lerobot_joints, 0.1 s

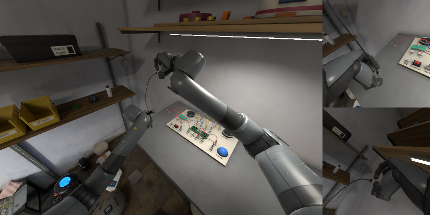R joints 61 37 -36 109 23 -61 46, 670 12 1304, 61 29 -74, 67 32 67, 1, tips 17 32 108, 25 54 109, 6 44 68, -13 41 60. L joints 28 13 -24 99 10 -79 57, 647 71 974, 7 -36 -93, -97 -24 2, 29, tips 17 -24 124, 26 -69 125, 6 -70 124, -13 -40 66. Torso joints 699. Base. Head 0 36. Camera 138 0 1470, 81 0 -59, 0 -100 0
{"right_j1.pos": 61.2, "right_j2.pos": 36.7, "right_j3.pos": -36.1, "right_j4.pos": 108.6, "right_j5.pos": 23.1, "right_j6.pos": -60.9, "right_j7.pos": 45.7, "right_grip.pos": 1, "right_thumb_x.pos": 17.2, "right_thumb_y.pos": 32.0, "right_thumb_z.pos": 107.9, "right_index_x.pos": 24.6, "right_index_y.pos": 54.1, "right_index_z.pos": 109.4, "right_middle_x.pos": 5.6, "right_middle_y.pos": 44.1, "right_middle_z.pos": 67.8, "right_ring_x.pos": -13.3, "right_ring_y.pos": 41.1, "right_ring_z.pos": 60.2, "left_j1.pos": 28.2, "left_j2.pos": 13.1, "left_j3.pos": -23.9, "left_j4.pos": 99.2, "left_j5.pos": 10.2, "left_j6.pos": -78.9, "left_j7.pos": 56.7, "left_grip.pos": 30, "left_thumb_x.pos": 17.0, "left_thumb_y.pos": -24.3, "left_thumb_z.pos": 123.7, "left_index_x.pos": 25.6, "left_index_y.pos": -69.4, "left_index_z.pos": 124.8, "left_middle_x.pos": 5.6, "left_middle_y.pos": -69.7, "left_middle_z.pos": 124.4, "left_ring_x.pos": -13.1, "left_ring_y.pos": -40.2, "left_ring_z.pos": 66.4, "t1.pos": 699.3, "forward.pos": 0.0, "left.pos": 0.0, "turn_left.pos": 0.0, "pan.pos": 0.1, "tilt.pos": 36.0}

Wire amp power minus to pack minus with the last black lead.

{"right_j1.pos": 61.2, "right_j2.pos": 36.7, "right_j3.pos": -36.1, "right_j4.pos": 108.6, "right_j5.pos": 23.1, "right_j6.pos": -60.9, "right_j7.pos": 45.7, "right_grip.pos": 0, "right_thumb_x.pos": 17.9, "right_thumb_y.pos": 34.9, "right_thumb_z.pos": 106.9, "right_index_x.pos": 24.6, "right_index_y.pos": 51.4, "right_index_z.pos": 108.1, "right_middle_x.pos": 5.6, "right_middle_y.pos": 44.4, "right_middle_z.pos": 67.6, "right_ring_x.pos": -13.5, "right_ring_y.pos": 41.1, "right_ring_z.pos": 60.3, "left_j1.pos": 28.2, "left_j2.pos": 13.1, "left_j3.pos": -23.9, "left_j4.pos": 99.2, "left_j5.pos": 10.2, "left_j6.pos": -78.9, "left_j7.pos": 56.7, "left_grip.pos": 22, "left_thumb_x.pos": 17.0, "left_thumb_y.pos": -30.2, "left_thumb_z.pos": 123.7, "left_index_x.pos": 24.6, "left_index_y.pos": -63.4, "left_index_z.pos": 124.8, "left_middle_x.pos": 5.6, "left_middle_y.pos": -64.7, "left_middle_z.pos": 124.4, "left_ring_x.pos": -13.3, "left_ring_y.pos": -40.1, "left_ring_z.pos": 66.5, "t1.pos": 699.3, "forward.pos": 0.0, "left.pos": 0.0, "turn_left.pos": 0.0, "pan.pos": 0.1, "tilt.pos": 36.1}
